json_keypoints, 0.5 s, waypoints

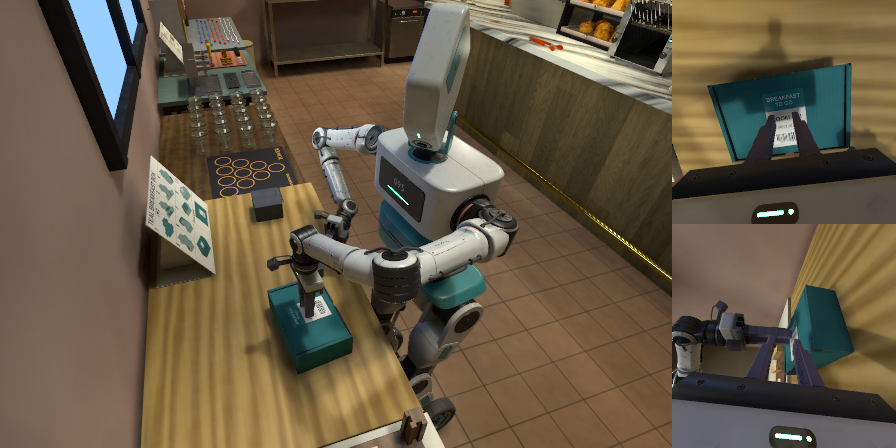R 351 -92 130, 75 65 -14, -10 -9 -99, 34. L 433 19 101, 3 0 -100, -3 -100 0, 31. Base. Camera 681 703 1008, -34 -69 -64, -90 44 0
{"right": {"points": [261.6, -170.5, 146.7, 354.0, -90.0, 157.3, 348.5, -94.8, 103.7]}, "left": {"points": [429.8, 19.4, 220.7, 432.4, -6.3, 100.8, 434.2, 44.9, 100.8]}, "base": [0.0, 0.0, 0.000]}

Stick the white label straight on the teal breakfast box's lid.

{"right": {"points": [268.6, -247.6, 180.9, 363.6, -164.8, 197.7, 350.7, -175.8, 115.6]}, "left": {"points": [419.2, 19.6, 217.1, 421.5, -5.9, 97.1, 423.2, 45.3, 97.2]}}
